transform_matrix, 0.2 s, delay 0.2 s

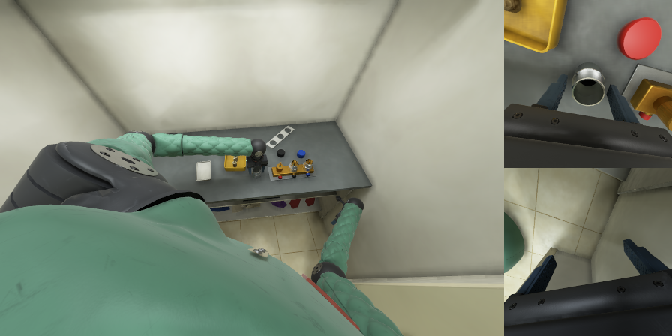R 732 -233 577, 0 0 -100, 95 -30 0, 110. L 585 325 846, -1 0 -100, 67 -74 0, 66. Base. Head 34 55. Camera 121 45 1677, 47 31 -83, 56 -83 0
right matrix: 0.302 0.953 0.002 0.732 0.953 -0.302 -0.003 -0.233 -0.002 0.002 -1.000 0.577; gripper: 0.110
left matrix: 0.743 0.670 -0.005 0.585 0.670 -0.743 0.001 0.325 -0.003 -0.004 -1.000 0.846; gripper: 0.066
base: 0.000 0.000 0.000
head: 0.591 0.967

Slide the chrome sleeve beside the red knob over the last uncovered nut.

left matrix: 0.743 0.669 -0.007 0.585 0.669 -0.743 -0.001 0.325 -0.006 -0.004 -1.000 0.847; gripper: 0.036
